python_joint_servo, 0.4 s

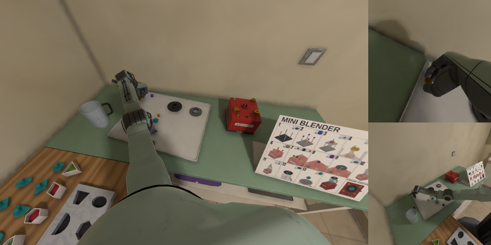R joints 4 68 32 -23 -70 49, 927 -110 42, 8 7 -99, 66 -75 0, 18, tips 20 38 149, 31 75 150, 8 75 150, -13 49 71. Torso joints 498. Base. Head -29 49. Camera 98 -37 625, 57 -31 -76, -48 -88 0
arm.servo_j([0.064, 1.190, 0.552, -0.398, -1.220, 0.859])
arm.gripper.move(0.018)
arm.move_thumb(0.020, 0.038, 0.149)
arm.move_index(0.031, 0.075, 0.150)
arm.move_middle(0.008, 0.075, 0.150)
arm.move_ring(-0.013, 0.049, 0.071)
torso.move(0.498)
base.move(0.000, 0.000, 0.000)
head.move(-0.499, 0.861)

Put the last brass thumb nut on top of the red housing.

arm.servo_j([0.065, 1.193, 0.582, -0.389, -1.247, 0.836])
arm.gripper.move(0.003)
arm.move_thumb(0.021, 0.054, 0.144)
arm.move_index(0.030, 0.067, 0.148)
arm.move_middle(0.007, 0.067, 0.147)
arm.move_ring(-0.013, 0.051, 0.068)
